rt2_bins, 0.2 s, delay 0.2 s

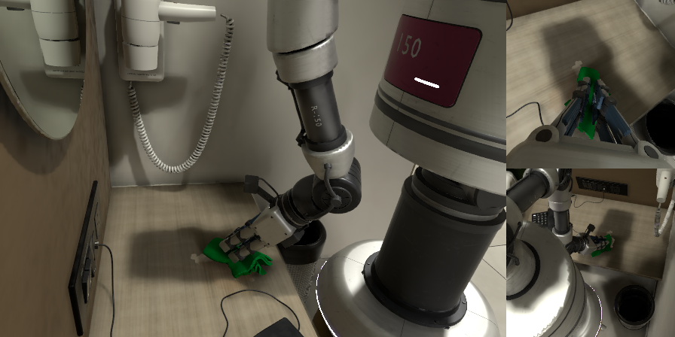R 347 -112 446, 45 -41 -79, -67 -74 0, 10. Camera 502 395 907, -28 -84 -47, -96 26 11

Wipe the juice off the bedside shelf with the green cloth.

0 140 137 128 128 128 128 244
